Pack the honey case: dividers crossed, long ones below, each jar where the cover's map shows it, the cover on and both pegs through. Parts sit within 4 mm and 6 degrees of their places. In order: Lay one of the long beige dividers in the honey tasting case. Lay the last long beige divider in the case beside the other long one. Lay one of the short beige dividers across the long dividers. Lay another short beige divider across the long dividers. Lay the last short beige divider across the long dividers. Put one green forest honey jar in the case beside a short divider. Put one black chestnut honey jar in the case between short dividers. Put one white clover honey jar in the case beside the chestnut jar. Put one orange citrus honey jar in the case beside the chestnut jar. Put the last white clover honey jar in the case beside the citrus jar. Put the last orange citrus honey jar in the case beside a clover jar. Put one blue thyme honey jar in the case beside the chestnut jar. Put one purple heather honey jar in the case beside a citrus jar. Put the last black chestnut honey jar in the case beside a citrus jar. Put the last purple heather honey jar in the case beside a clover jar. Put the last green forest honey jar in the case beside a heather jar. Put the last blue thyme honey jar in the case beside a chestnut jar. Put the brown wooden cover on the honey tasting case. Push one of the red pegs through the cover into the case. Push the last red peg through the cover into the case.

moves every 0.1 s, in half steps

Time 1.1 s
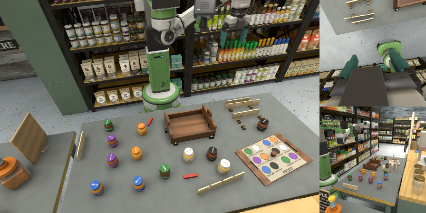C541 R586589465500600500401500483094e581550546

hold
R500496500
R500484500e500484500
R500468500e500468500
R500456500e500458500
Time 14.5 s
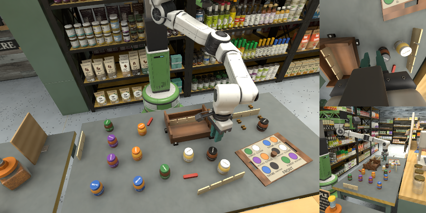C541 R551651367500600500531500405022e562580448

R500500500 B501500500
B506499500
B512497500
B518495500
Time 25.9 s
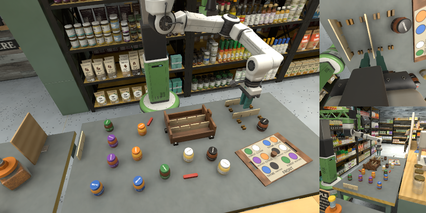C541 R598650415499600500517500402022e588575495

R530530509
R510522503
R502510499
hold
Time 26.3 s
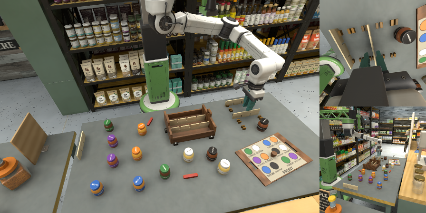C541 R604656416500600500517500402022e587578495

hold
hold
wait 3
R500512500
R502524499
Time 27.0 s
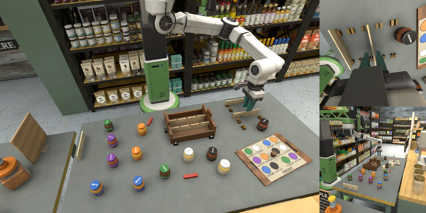C541 R604657416500600500518500402022e587578495

R500538500
R500542500500500500478e498516490
R500534500e499512492
R500520500
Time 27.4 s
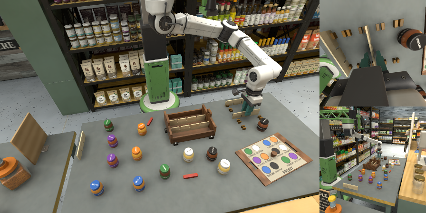C541 R605665416500600500518500402018e586582493

R498510501
hold
R500500500
hold
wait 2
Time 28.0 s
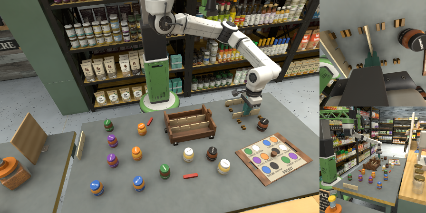C541 R604666416500600500518500402003e586583493

R500488500
R500472500
R497452499
R490438497500504500500
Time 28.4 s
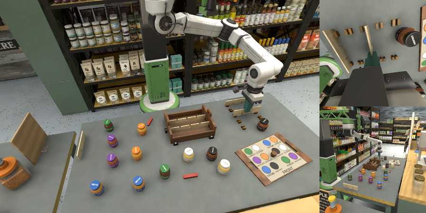C541 R604659416500600500517500401003e587580494

R472428496500514500500e508454510
R456430492500524500500
R446442490500532500500
R446456490500538500500
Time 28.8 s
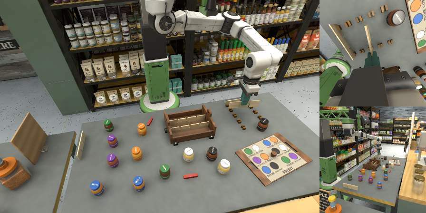C541 R595645414500600500498500400003e588572495

R446466490500540500500
R446470490501540502500
R446476490501538502500
R446478490500538500500e505480487
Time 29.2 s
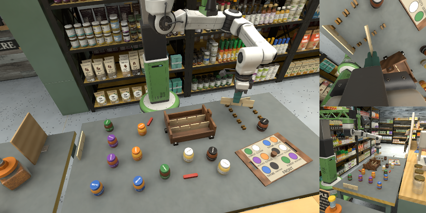C541 R584640412500600500470500405003e589569494

R446478490500540500500
R446480490500540500500
R446482490500540500500
R447482492500540500500
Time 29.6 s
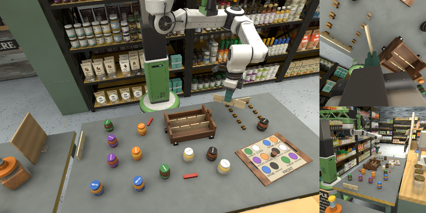C541 R572635410500600500443500418003e590565491

R447482492500540500500
R446484490501538502500e506484472
R446488490501538502500e504496468
R446490490500540500500e500524470
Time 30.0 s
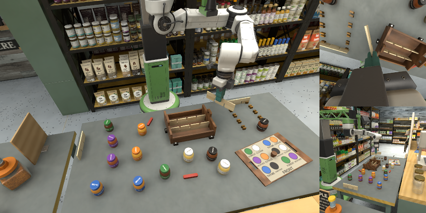C541 R561633408500600500422500437003e591563485

R446494490500540500500e500528470
R446498490500540500500e502516467
R447506492500538500500e500516463
R446512490500538500500e498532464
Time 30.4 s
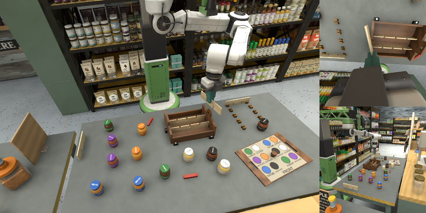C541 R550633406500600500408500462003e591568478

R446528490500538500500e493550462
R449544491500536500500e494544464
R458564493500524500500
R472570494500512500500
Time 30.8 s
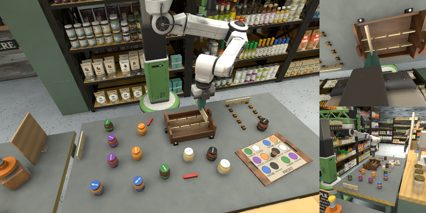C541 R541642405500600500402500482003e590577471

R484558498
R496538500
R500518500
R500506500
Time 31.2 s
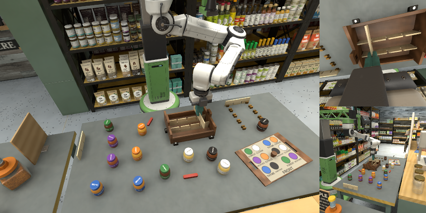C541 R539651404500600500401500484003e588583470

hold
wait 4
R500508500
R498518501
R498522501
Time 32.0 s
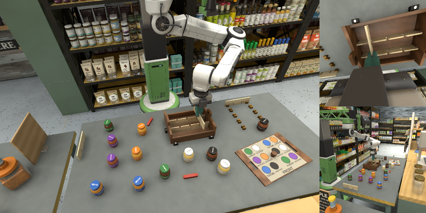C541 R539652404500600500401500484003e588584470

R500522500
R502522499
R500524500
R498528501
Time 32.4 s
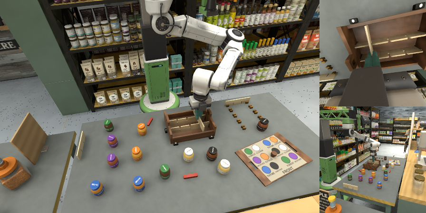C541 R539657404500600500401500483003e587587470

R500530500
R500526500
R500520500
hold
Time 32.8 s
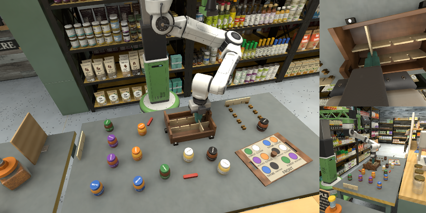C541 R539663404500600500401500483003e586590470

R500502500
hold
hold
hold
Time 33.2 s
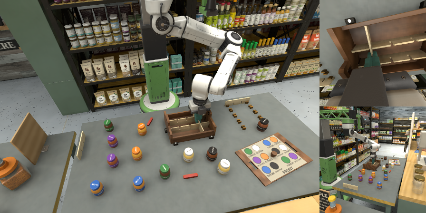C541 R539664404500600500401500483003e586590470

hold
hold
hold
R500500500500500500513
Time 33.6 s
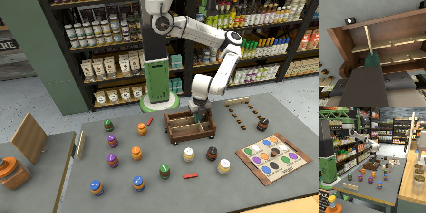C541 R539664404500600500401500483003e586590470

hold
hold
hold
hold
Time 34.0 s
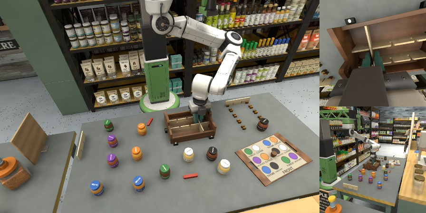C541 R539664404500600500401500483016e586590470

hold
hold
R500488500
R501470502500500500506e507478497
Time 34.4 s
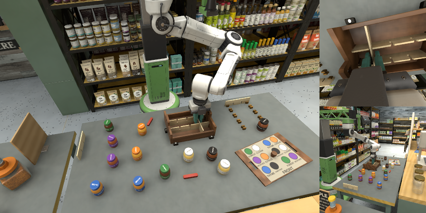C541 R539663404500600500401500483016e586590470

R504442505
R511418506500498500500
R523410514500488500500
R537414522500478500500
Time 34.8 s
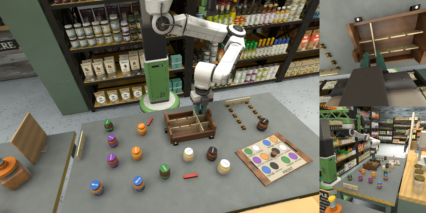C541 R540650405500600500402500482021e589581473

R546432529501470502500
R550456532501464502500
R552476533502460499500e498480559
R552488533502460499500e495486556
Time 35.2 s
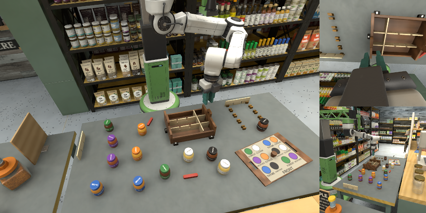C541 R550638411500600500408500460022e589575485

R552496531500460500500e491494558
R552502531500460500500
R552508533499460498500
R552514533499460498500
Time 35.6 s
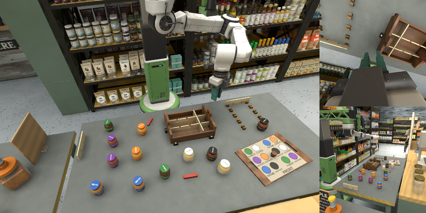C541 R561637418500600500424500435022e587575497

R552516531500460500500
R552518531500460500500
R550520532500460500500
R550520532500460500500
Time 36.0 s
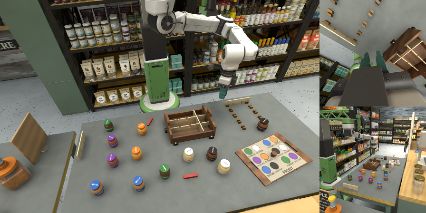C541 R573641425500600500450500414022e583578507

R552520531500460500500e483506533
R552520533500460500500
R552520533502460499500
R552522531500460500500
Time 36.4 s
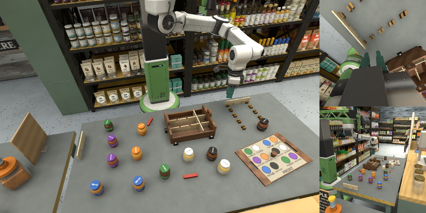C541 R585646432499600500477500403022e580580514

R552520531499460498500
R552520533499460498500
R550522532500464500500
R549526530500468500500e490510513
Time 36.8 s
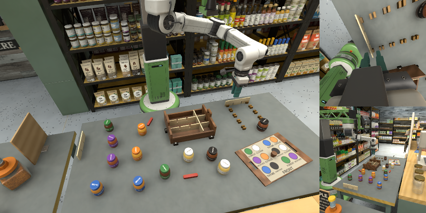C541 R596651438500600500505500400022e576584518

R537526522500478500500
R523524514502488499500
R511516506
hold
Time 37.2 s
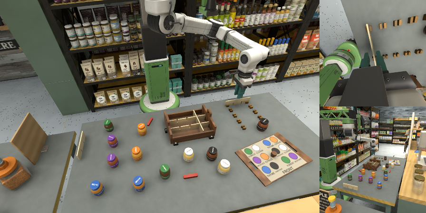C541 R601655442500600500516501401022e575585519

R501500502
hold
hold
R500500500
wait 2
R500512500
